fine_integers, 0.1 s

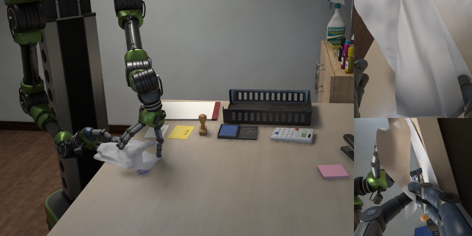R 519 -100 33, 87 49 0, -11 18 -98, 0, tips 0 -5 145, 12 1 146, -12 3 147. L 658 -66 49, -5 -45 -89, 10 88 -45, 126, tips 0 76 145, 12 -74 147, -12 -74 147. Camera 1964 -700 714, -80 48 -36, 53 84 -6
51930,-10022,3339,-12976,9549,-6570,0,0,-464,14485,1151,135,14644,-1152,331,14736,65784,-6632,4895,-1711,-30270,7281,12610,0,7596,14473,1151,-7395,14672,-1152,-7410,14667

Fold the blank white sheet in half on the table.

52034,-9998,3148,-13006,9500,-6506,0,0,995,13727,1151,-1089,14027,-1152,-1040,14097,65644,-7275,3740,-1762,-30806,5027,12610,0,7756,14469,1151,-7436,14592,-1152,-7447,14629
